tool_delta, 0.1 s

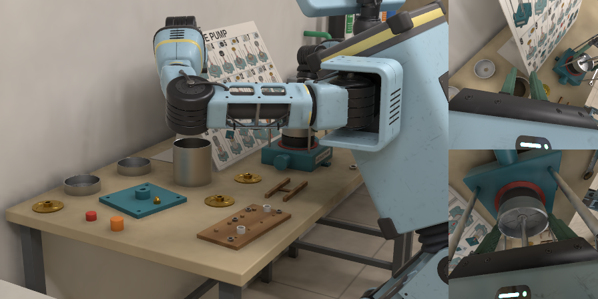R 215 531 1913, -21 90 -37, 87 -1 -50, 94. L -95 375 1769, 4 75 66, 100 0 -5, 27. Base. Camera 638, 0 30 95, 100 0 0

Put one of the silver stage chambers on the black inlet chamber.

R501499498500500500491 L500500500 B500500500
